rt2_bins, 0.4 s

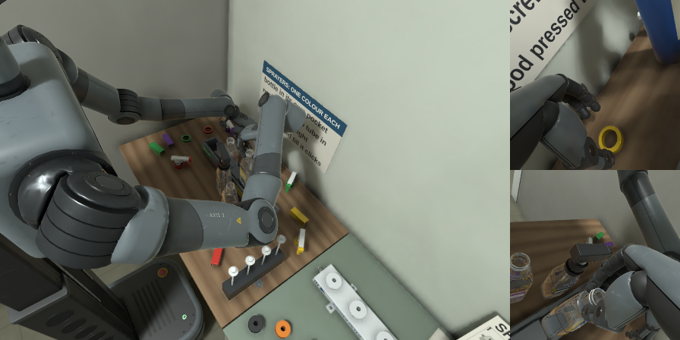R 535 29 214, 1 -1 -100, -49 87 -1, 18, tips 17 30 123, 25 63 125, 6 66 125, -14 59 121. L 666 223 56, 2 -1 -100, -87 49 -2, 57, tips 16 -10 123, 27 -84 125, 6 -84 125, -16 -84 121. Base. Camera 125 -472 907, 43 48 -77, 81 -57 9

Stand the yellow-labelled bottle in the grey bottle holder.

0 128 127 122 128 128 128 247 128 128 128 128 128 128 128 128 128 128 128 128 128 128 128 128 128 128 102 128 128 128 128 128 128 128 128 128 128 128 128 128 128 128
